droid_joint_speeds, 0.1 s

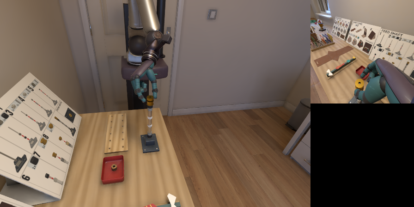R joints 5 12 14 125 87 -29 -16, 538 -5 239, 51 23 -83, 45 -89 3, 20, tips 15 23 124, 15 71 125, 7 44 74, -10 40 66, -21 39 60. Torso joints 655. Camera 1030 -80 533, -82 17 -54, 18 98 3

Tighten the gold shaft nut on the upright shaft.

[0.19, 0.14, 0.14, 0.33, -1.55, -0.42, 1.94, 0.79, 0.000, 0.000, 0.000, 0.000, 0.000, 0.000, 0.000, 0.000, 0.000, 0.000, 0.000, 0.000, 0.000, 0.000, 0.000, 0.000]
